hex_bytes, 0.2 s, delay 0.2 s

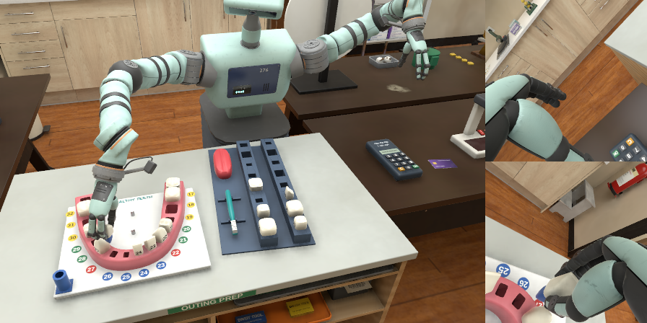R -296 604 587, -11 99 3, -23 0 -97, 18, tips 13 23 104, 17 54 105, 3 54 105. L 512 440 1098, 0 100 0, -26 0 97, 81, tips 13 10 103, 18 -89 104, 3 -90 105. Base. Camera 733, 0 58 81, 100 0 0

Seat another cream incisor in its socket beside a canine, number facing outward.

8087F28427F180B802F59800800800800800800800800800800800800800800800000800800800800800800800800800800800800
